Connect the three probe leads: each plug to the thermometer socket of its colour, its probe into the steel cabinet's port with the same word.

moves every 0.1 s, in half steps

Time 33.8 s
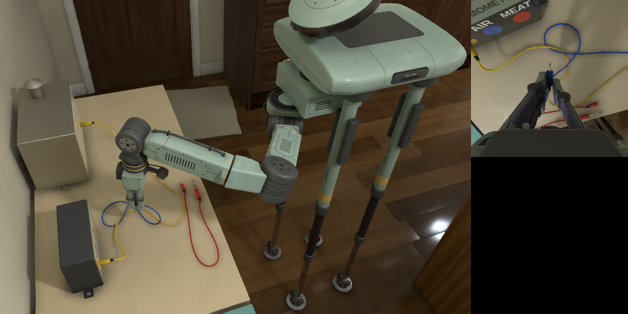C544 R438726434490599501496499600011e530689426

R495526393498450499500e509508496
R483542412498458501500e490516497
R467546441498470501500e473518501
R456534473498482501500
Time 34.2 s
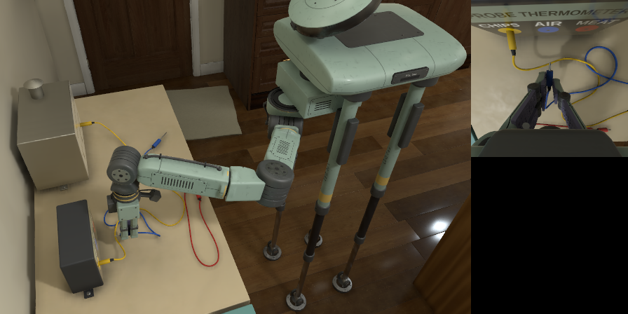C544 R434734417490599497469500595011e529692426

R460520489
R470508496
R480502496
R488502499500500500500
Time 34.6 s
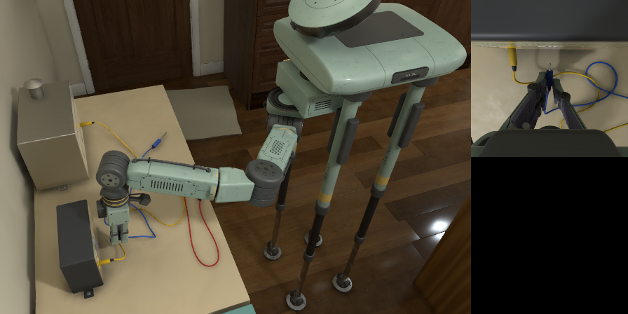C544 R428736416490599496467500594011e522693427

R492502500
hold
hold
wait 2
R496500499
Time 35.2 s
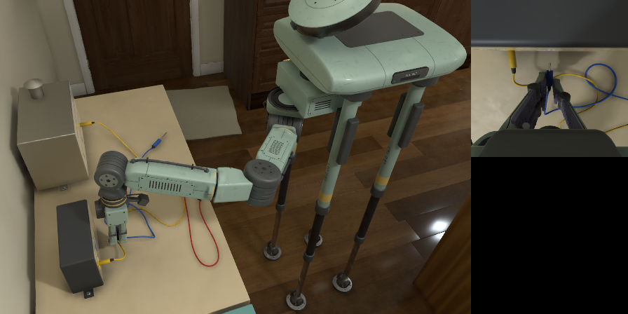C544 R427736416490599496466500594011e521693427

R492500498
R491500495
R491500495
R489500495
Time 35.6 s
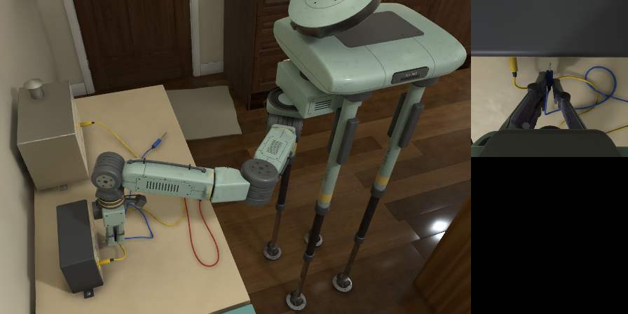C544 R425736415490599497466500594011e519693428

R488500497
R488500497
R490498497
R490498497
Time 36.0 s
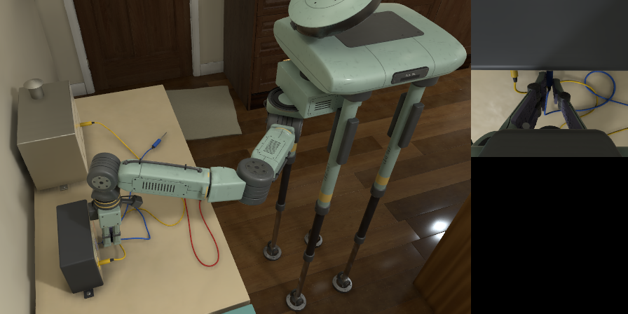C544 R423736414490599497466500594011e517694429

R489500495
R489500495
R487498496
R488498497
